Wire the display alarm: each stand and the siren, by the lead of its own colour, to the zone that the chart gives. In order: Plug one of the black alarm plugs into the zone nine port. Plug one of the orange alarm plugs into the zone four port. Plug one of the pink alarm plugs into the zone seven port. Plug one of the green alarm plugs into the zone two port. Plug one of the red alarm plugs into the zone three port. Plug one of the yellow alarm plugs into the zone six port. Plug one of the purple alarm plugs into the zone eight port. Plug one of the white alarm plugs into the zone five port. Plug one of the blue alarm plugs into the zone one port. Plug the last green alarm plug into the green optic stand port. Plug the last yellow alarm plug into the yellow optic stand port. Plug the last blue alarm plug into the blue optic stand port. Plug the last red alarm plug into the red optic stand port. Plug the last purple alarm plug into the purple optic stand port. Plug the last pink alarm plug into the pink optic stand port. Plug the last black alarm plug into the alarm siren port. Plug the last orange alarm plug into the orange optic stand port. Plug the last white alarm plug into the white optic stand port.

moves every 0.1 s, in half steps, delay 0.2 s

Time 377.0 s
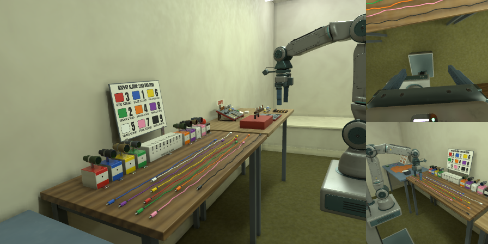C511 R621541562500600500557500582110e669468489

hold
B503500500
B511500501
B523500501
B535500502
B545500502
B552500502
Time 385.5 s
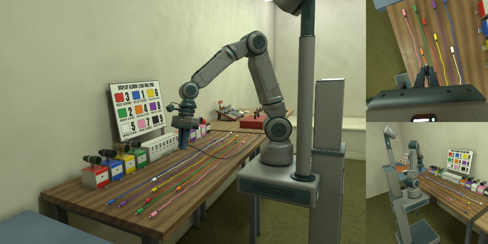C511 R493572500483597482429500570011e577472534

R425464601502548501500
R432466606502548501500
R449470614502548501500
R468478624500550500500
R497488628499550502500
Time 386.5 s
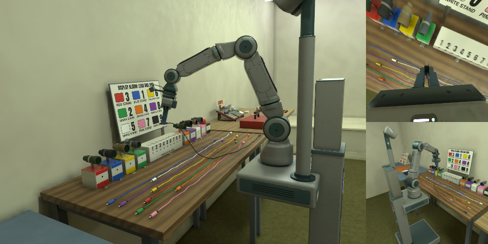C511 R475558561474597502509500600011e572474544

R564524609500538500500
R559532611500534500500
R550546608503526499500
R541562603503516499500
R530576597500508500500
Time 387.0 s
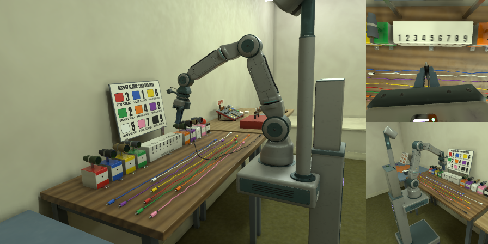C511 R492564591477597511545501589011e577473548

R520588591
R509594579
R503592566
R501576553
R500552538
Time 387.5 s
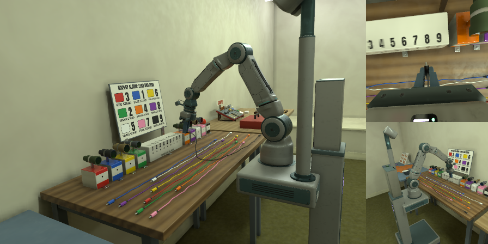C511 R499586617478597513552501586011e568480562

R499530523
R501518511
R501510504
R499502502
hold
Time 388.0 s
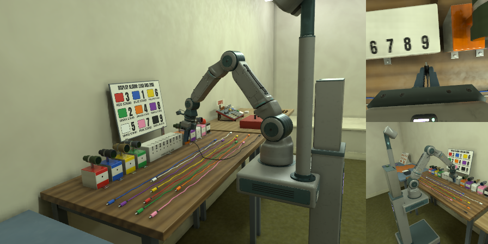C511 R500599626478597513552500586011e563487572

R500500500
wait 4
R494500504
R489500507
R488500511
R488500511
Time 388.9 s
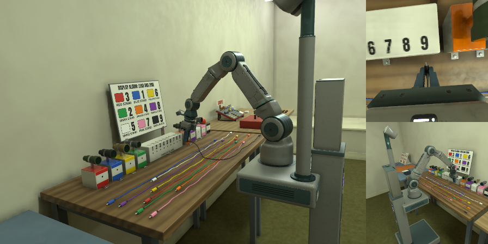C511 R499599627478597513552500586011e562487572

R487502508
R485500507
R487500508
R485500507
R484500509
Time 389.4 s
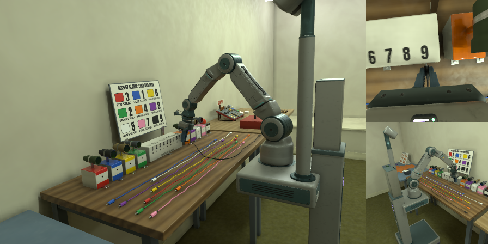C511 R496600629478597513552500585011e560490574

R482500511
R482500511
R482500511
hold
hold
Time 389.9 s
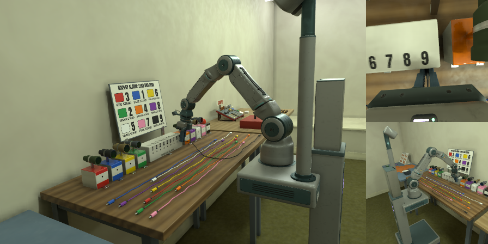C511 R494600631479597512552500586011e558491575

hold
R492500504
R497500501
R500500500
R503500497
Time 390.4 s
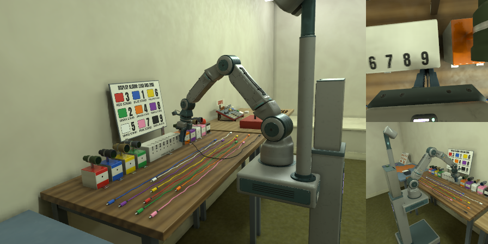C511 R494600631479597513552500586011e558491575

hold
hold
R500498500500500500500
hold
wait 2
R501500498500500500510
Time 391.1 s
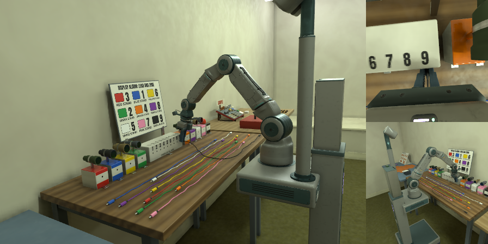C511 R494600631478597513552500585011e559491575

R501500498500500500509
hold
hold
R502498501
R508484496
R517464489
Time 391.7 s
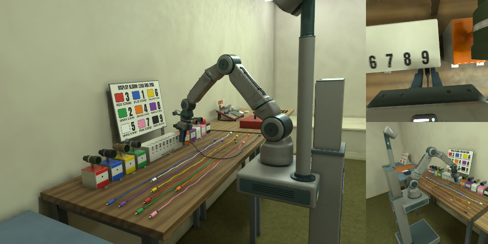C511 R494600630478597513552500585020e559490574

R527440471500494500500
R531422451500488500500
R523434419500480500500
R508462389498472499500
R496486374498466499500
